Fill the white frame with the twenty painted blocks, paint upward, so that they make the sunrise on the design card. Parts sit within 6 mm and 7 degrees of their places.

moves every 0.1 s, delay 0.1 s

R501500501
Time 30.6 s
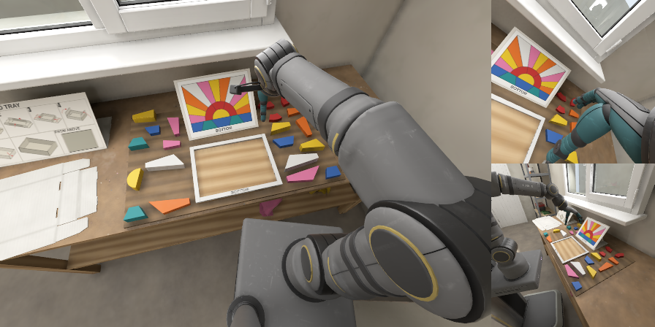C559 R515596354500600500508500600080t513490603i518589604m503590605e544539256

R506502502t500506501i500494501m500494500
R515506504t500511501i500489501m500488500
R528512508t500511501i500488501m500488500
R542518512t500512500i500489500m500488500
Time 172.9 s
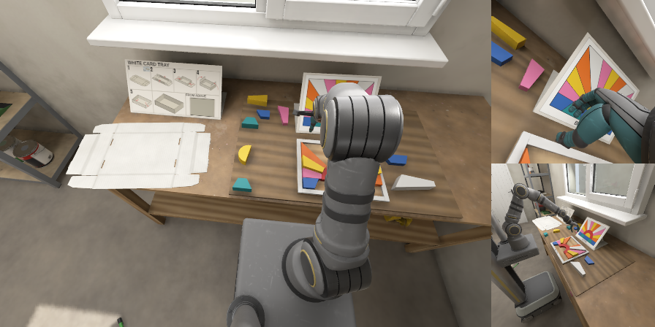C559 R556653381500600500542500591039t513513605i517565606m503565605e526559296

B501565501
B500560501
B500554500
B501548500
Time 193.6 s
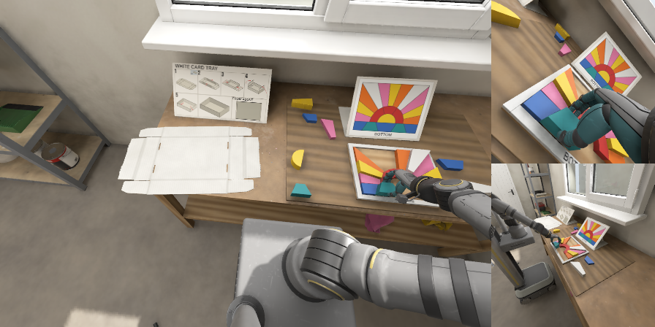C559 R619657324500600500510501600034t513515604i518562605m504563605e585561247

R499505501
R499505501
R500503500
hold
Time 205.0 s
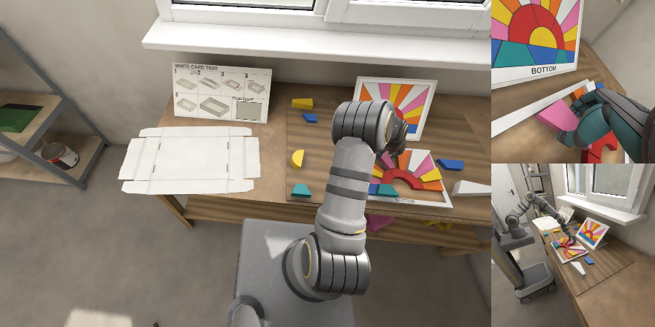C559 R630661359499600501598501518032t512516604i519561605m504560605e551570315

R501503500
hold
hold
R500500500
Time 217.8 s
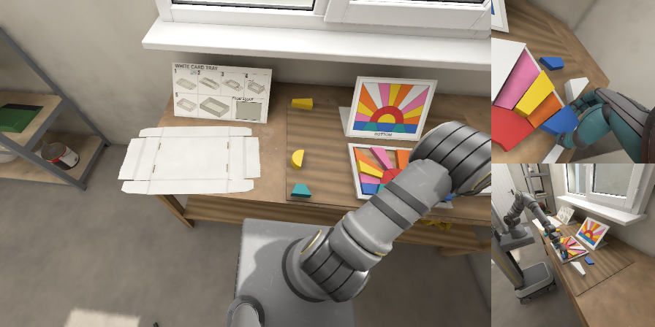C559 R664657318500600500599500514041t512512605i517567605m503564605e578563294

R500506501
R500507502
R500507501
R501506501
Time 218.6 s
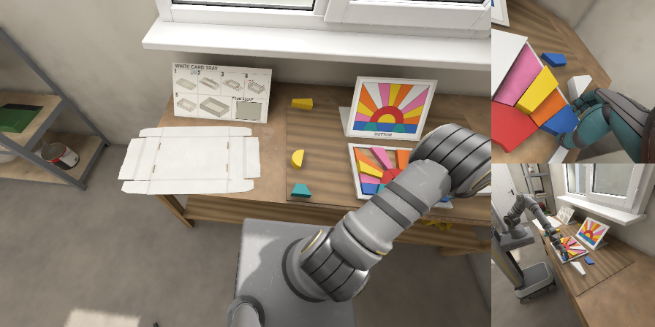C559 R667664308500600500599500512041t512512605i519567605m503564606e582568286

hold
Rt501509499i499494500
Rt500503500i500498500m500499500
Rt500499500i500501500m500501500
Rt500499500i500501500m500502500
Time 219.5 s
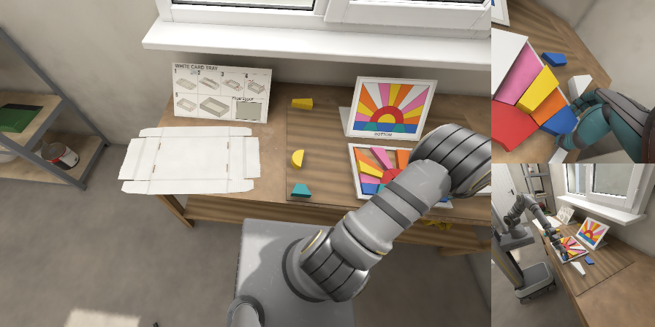C559 R667664308500600500599500513048t512508605i518571605m503568606e582568286

Rt501498500
hold
R500498501i499500500
R500490501
R498480502
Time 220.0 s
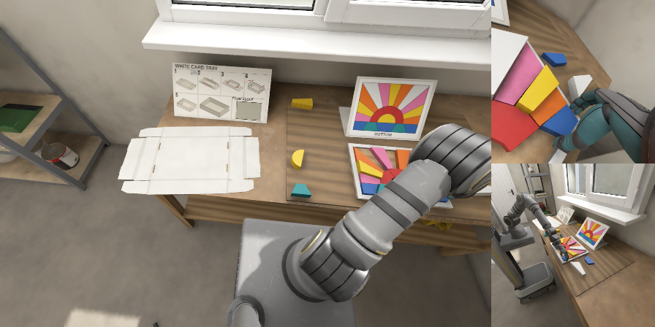C559 R667663308500600500599500512054t513506605i518573605m503573606e582568286

R488471512500496500500
R475469525500491500500
R460477540500485500500
R449487551500480500500
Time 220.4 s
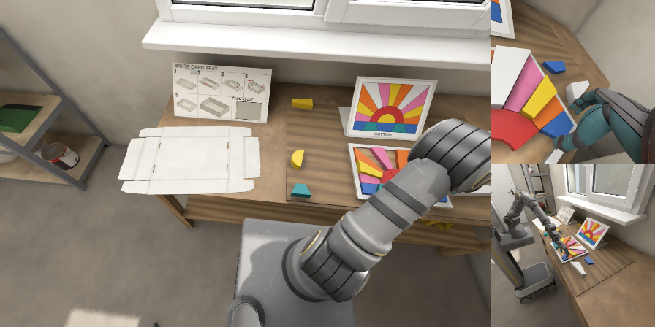C559 R663654313500600500598500518054t513506605i517573605m503573606e575562285

R442495558500477500500
R440498560500475500500
R439499560499474501500
R440498560500473501500
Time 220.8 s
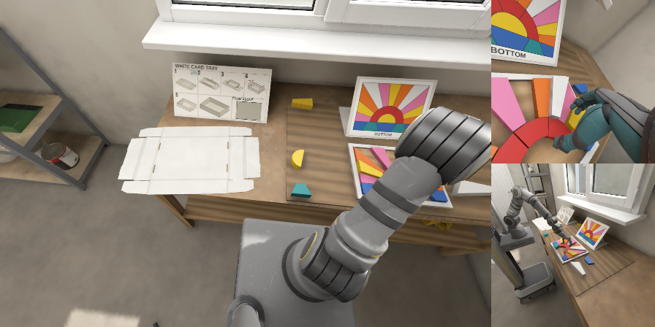C559 R640650342501600500589499545054t513506605i517573605m503573606e564555295

R439498559500471501500
R439497560500470500500
R439497559500469500500
R440497560500468500500
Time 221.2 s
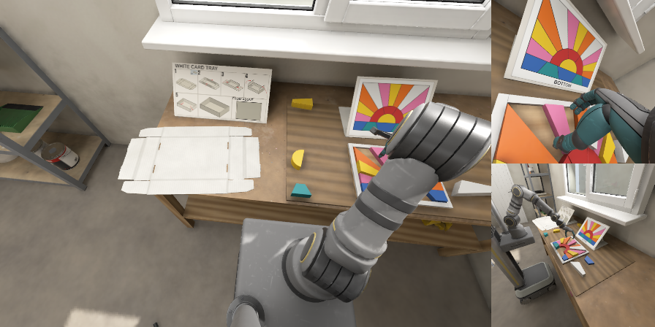C559 R619649362500600499569500572054t513506605i517573605m503573606e562554295

R441498560501469501500
R442499562501471501500
R443499563501473501500
R445500564500475501500
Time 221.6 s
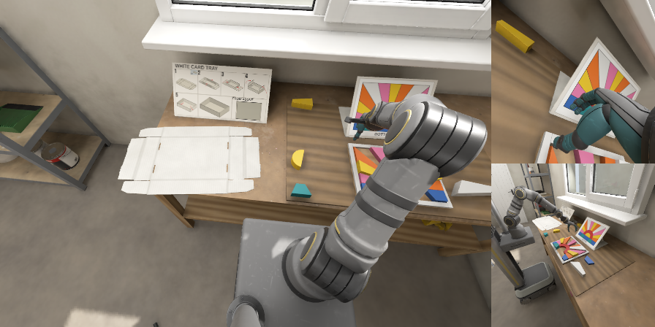C559 R599648383500600500539500592054t513506605i517573605m503573606e564559300

R447501565501477501500
R448503567501480501500
R449504567501482500500
R451505566501483500500
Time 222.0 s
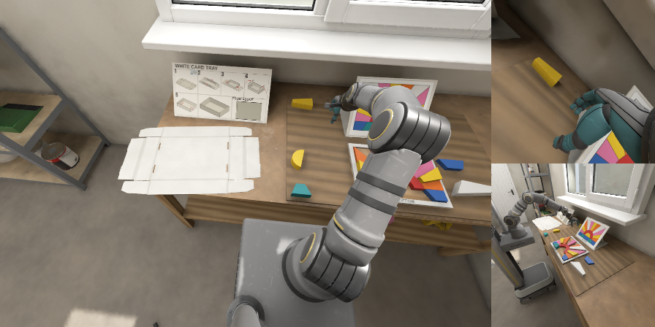C559 R580649405500600499514501599054t513506605i517573605m503573606e563570311

R456509558501485500500
R465514548501488500500
R477518531501493500500
R488518517
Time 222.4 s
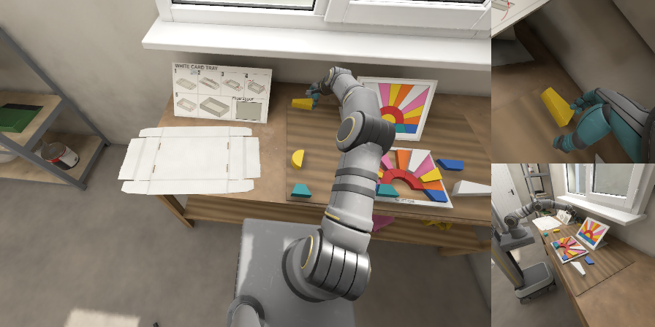C559 R566652424500600499496501600054t513506605i517573605m503573606e558590323

R496513507501499500500
hold
hold
hold
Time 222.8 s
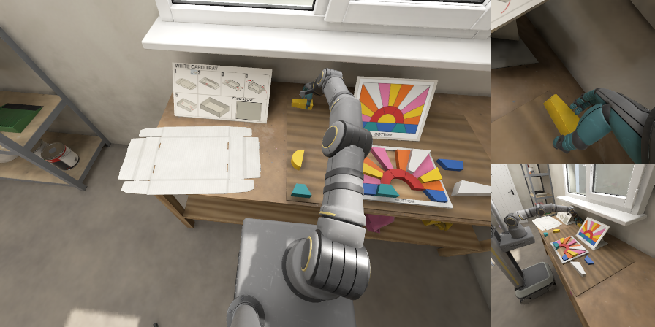C559 R564656427500600500495500600054t513506605i517573605m503573606e557595324

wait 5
Rt500494500i500506500m500506500
Rt500488500i500511500m500512500
Rt500484499i500515499m500516500
Rm500512499
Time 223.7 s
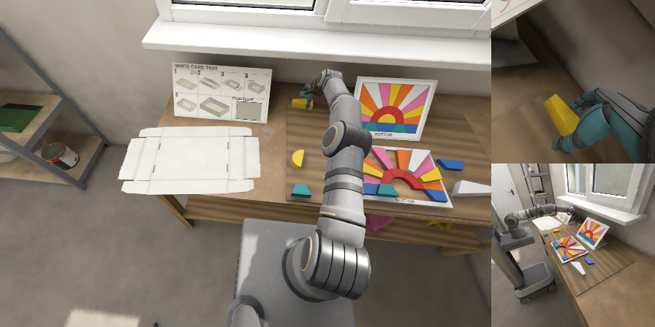C559 R564656427500600500495500600069t513498605i518581606m503580606e557595324

hold
hold
hold
hold
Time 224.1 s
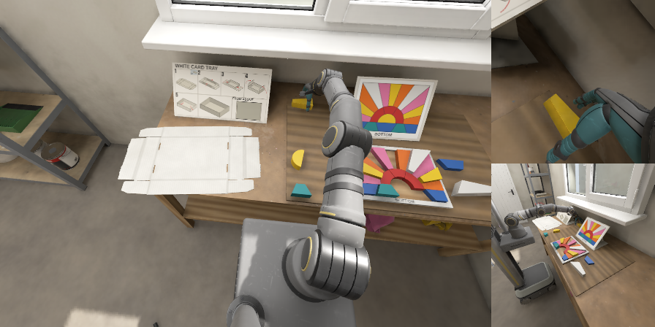C559 R564656427500600500495500600080t513490603i518589604m503590605e557595324

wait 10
R500502499
R500508499
R500514499
R500520500
R500520500
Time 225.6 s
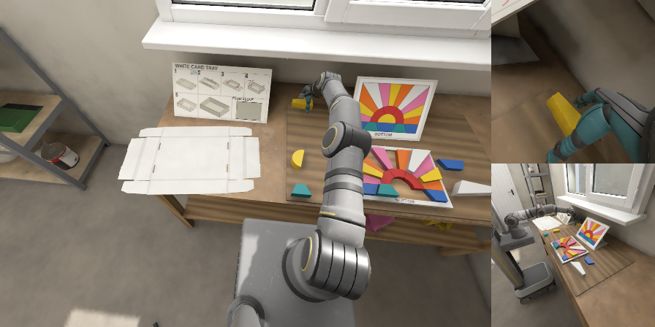C559 R564660426500600500495500600080t513490603i518589604m503590605e557597324

R500517500
R500511500
R500506500
hold
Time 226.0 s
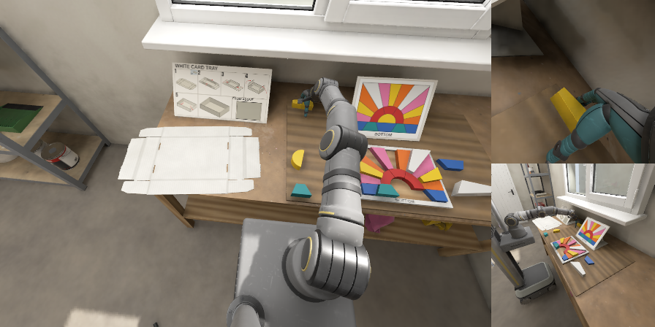C559 R564665427500600500495500600080t513490603i518589604m503590605e557600325

hold
hold
R501499497
R501499494
R501499489
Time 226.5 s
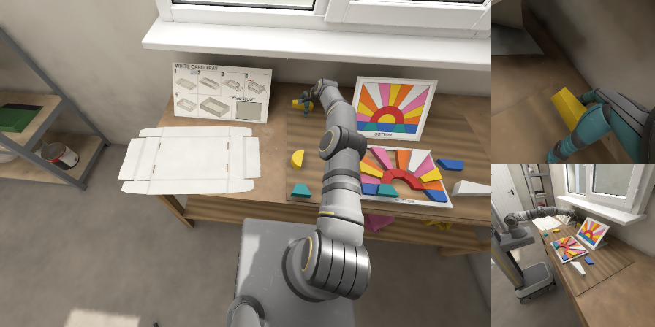C559 R564665426500600500495500600080t513490603i518589604m503590605e557598325

R501500485
R501500483
R501499483
R501499486
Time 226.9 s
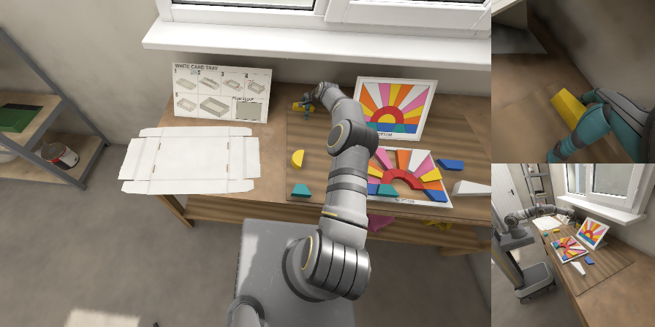C559 R564665422500600501495499600080t513490603i518589604m503590605e560590322

R501499490
R501498496
R501496502
R500489504
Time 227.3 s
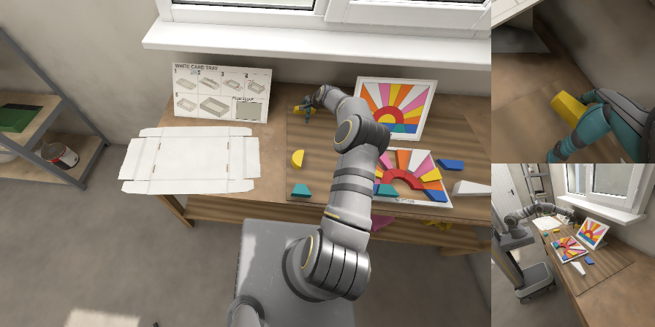C559 R564665419500600500495500600080t513490603i518589604m503590605e561587321

R500484503
R500480501
R500480500
R500485500
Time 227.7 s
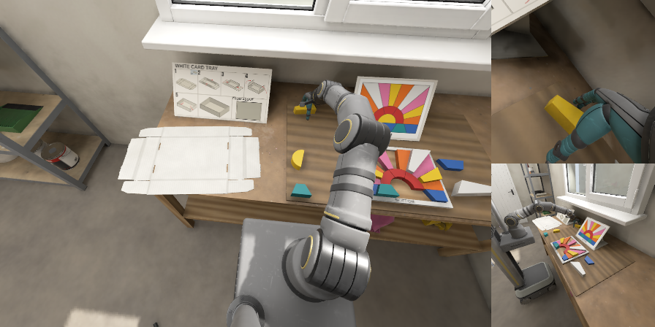C559 R564660420500600500495500600080t513490603i518589604m503590605e560585320

R500489500
hold
hold
hold
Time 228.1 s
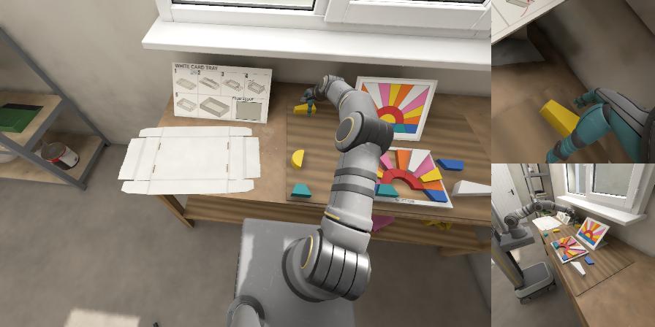C559 R564656420500600500495500600080t513490603i518589604m503590605e560583320

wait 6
R501491500500499500500t500510501i500495501m500494500
R501484502500497500500t500515501i500489501m500488500
R501486508500492500500t500515501i500488501m500487501
R503496513500488500500t500512500i500489500m500487500
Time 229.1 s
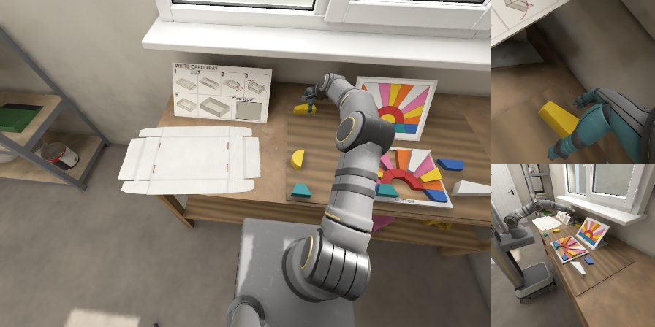C559 R564653420500600500493500600068t513500605i517581606m503582605e560584320

R503507512499489500500t500505500i500490500m500490500
R503512507t500504500i500497500m500495500
R501510502t500502500i500496500m500496500
Rt500504500i501500500m500499500
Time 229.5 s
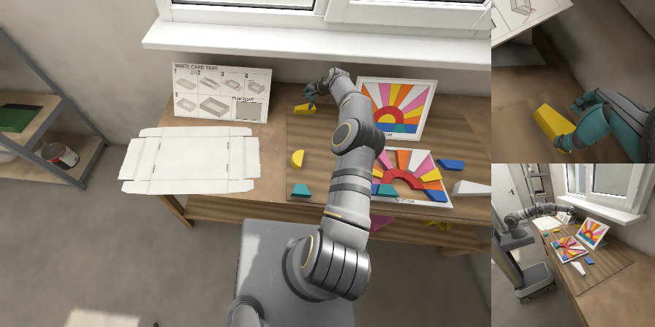C559 R565656423500600499482501598050t513508605i517572606m503571605e561593323

R500501500501500500500t500508500i500497500m500498500
Rt500501500i500500499
Rt500498500i500499500
hold
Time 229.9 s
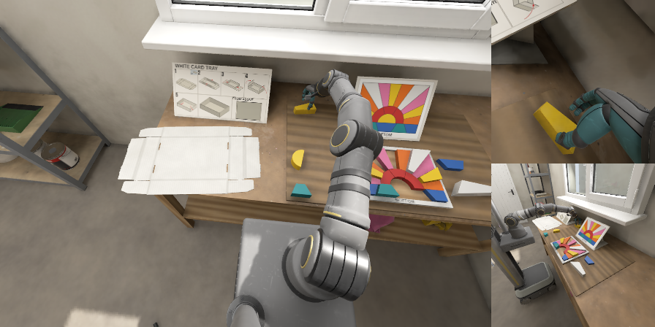C559 R565656424500600500482500598044t513513605i518570605m503569605e561593322

Rt500498500
hold
hold
R500505500
R501511499
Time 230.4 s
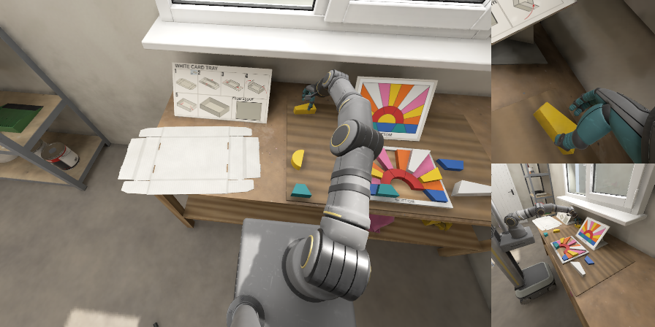C559 R565656424500600500482500598047t513510605i518570606m503569605e561593322

R500514500
R500513500
hold
hold
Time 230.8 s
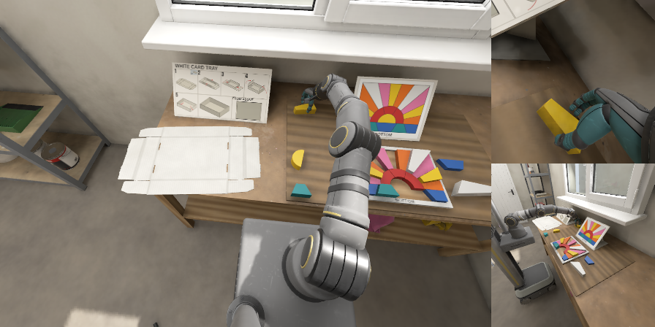C559 R565661424500600500482500598047t513510605i518570606m503569605e561595323

hold
R501500499
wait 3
Rt500505500i500496500m500495500
hold
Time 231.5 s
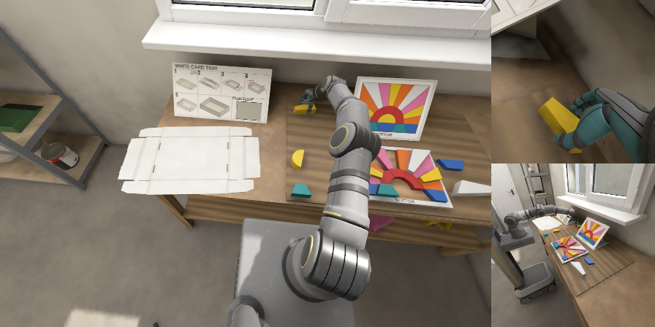C559 R565661423500600500482500598046t513510605i518569606m503569605e561595323

Ri500495500m500495500
Rt500504500i500495500m500495500
Rt500504500i500494500m500495500
Rt500504500i500494500m500495500
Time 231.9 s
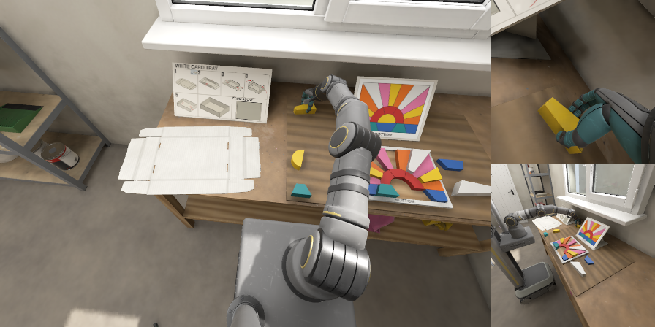C559 R565661423500600500482500598035t513515605i518564606m503563605e561595323

Rt500499500i500494500m500499500
Ri500494500
Rt500503499i500498499m500498499
Rt500510499i500497499m500497499
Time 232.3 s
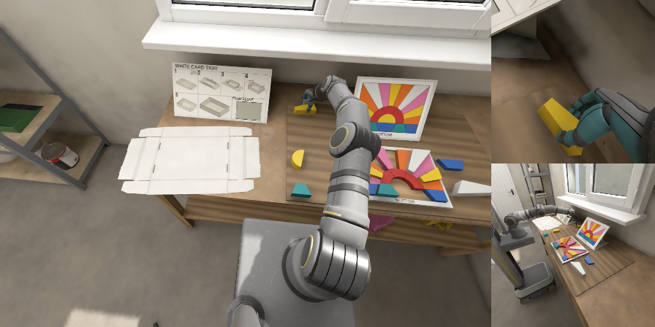C559 R565661423500600500482500598033t513514605i518558606m503561606e561595323

Rt501514498i500495499m500496499
Ri500494499m500496499
R500494500t501512498i499492498m500495499
R500484500
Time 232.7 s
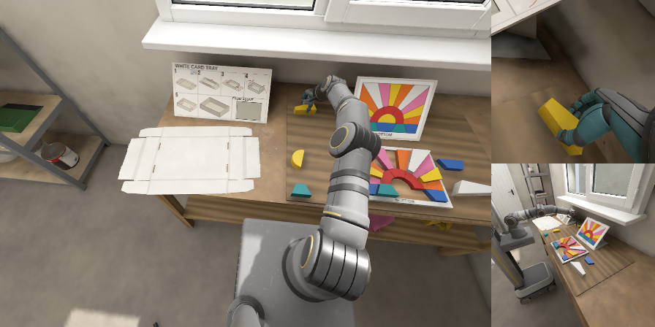C559 R565661423500600500482500598030t513517605i518559606m503561605e561595323

R502471496500497500500
R505458488500492500500
R513456471499482500500
R522463451499469500500
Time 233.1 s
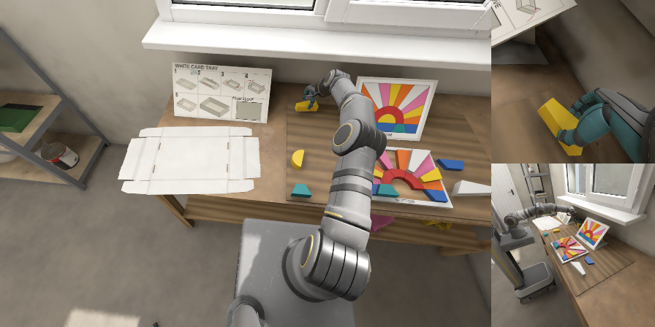C559 R566649420501600500474500597030t513516605i517558605m503560605e564587319

R528473435500458500500
R531480427500453501500
R529485430500454501500
R526490437500458501500
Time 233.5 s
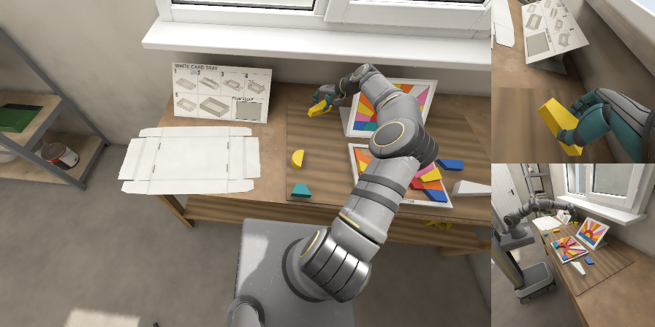C559 R575642400501600500436501577030t513516605i517558605m503560605e580578306

R520496451499467501500
R513503468499478501500
R507507483
R503506493499495501500
